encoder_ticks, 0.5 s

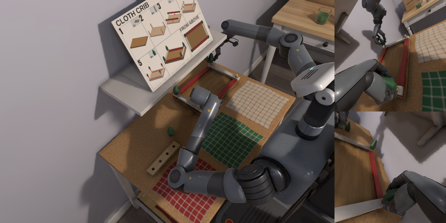R joints 82 66 -89 52 141 -57 -60, 705 -388 84, 5 4 -100, 66 75 7, 19, tips 17 28 123, 25 64 124, 6 63 125, -14 43 56. L joints 48 29 -49 114 44 -76 24, 521 -79 84, 2 -3 -100, -62 78 -4, 19, tips 17 -28 123, 25 -64 125, 6 -63 124, -13 -42 57. Torso joints 554. Base. Camera 15 584 1058, 49 -41 -77, -72 -69 -9
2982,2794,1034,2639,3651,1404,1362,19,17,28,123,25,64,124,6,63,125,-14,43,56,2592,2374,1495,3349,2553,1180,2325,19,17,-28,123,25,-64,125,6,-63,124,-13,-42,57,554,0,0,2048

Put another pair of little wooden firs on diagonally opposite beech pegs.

2975,2796,1032,2650,3647,1423,1365,4,18,38,121,25,57,122,6,57,123,-13,43,57,2595,2368,1484,3337,2550,1177,2325,4,18,-44,118,24,-53,122,6,-56,121,-13,-43,56,554,0,0,2048
